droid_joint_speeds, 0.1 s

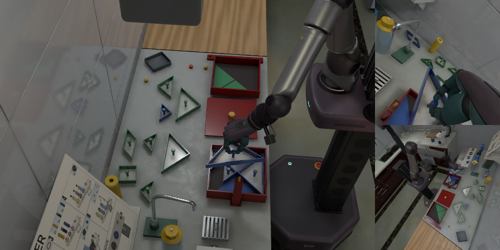R joints -39 26 16 107 -62 38 96, 424 347 235, 0 0 -100, 100 7 0, 2, tips 15 35 124, 15 61 126, 7 45 63, -10 43 56, -22 42 51. Torso joints 744. Base. Camera 488 1201 1363, 7 -64 -76, -99 -10 0

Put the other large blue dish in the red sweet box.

[-0.35, 0.45, -0.24, 0.06, -0.38, 0.02, 0.96, 1.00, 0.000, 0.000, 0.000, 0.000, 0.000, 0.000, 0.000, 0.000, 0.000, 0.000, 0.000, 0.000, 0.000, 0.000, 0.000, 0.000, 0.000, 0.000, 0.00]
